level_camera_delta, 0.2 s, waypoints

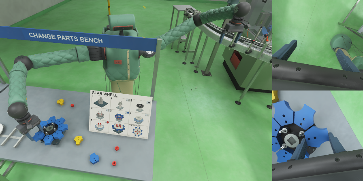R -585 859 547, 15 99 -9, -51 0 -86, 57. L 669 456 1074, 0 100 0, -99 0 -14, 110. Base. Camera 970, 2 66 75, 100 -3 0

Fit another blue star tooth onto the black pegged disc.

R500505500500500500490 L500500500 B500500500
